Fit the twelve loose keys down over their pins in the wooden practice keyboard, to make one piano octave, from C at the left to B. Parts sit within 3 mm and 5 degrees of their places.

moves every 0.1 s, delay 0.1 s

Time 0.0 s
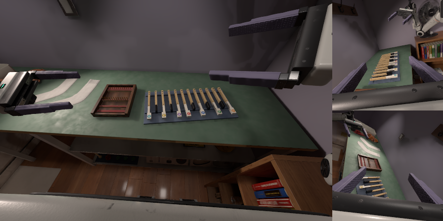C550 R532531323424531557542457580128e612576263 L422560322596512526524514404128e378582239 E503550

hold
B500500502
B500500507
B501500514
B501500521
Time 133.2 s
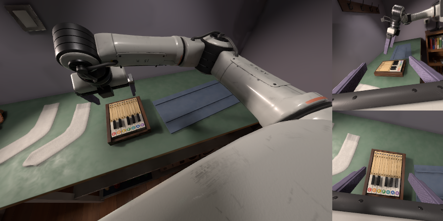C550 R447580332481587546593500538128e529534327 L386562271570512570569514429128e390583176 E473550

hold
hold
hold
hold
hold
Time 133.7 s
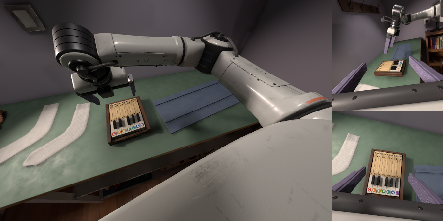C550 R447580332481587546593500538128e529534327 L386562271570512570569514429128e390583176 E473550

done
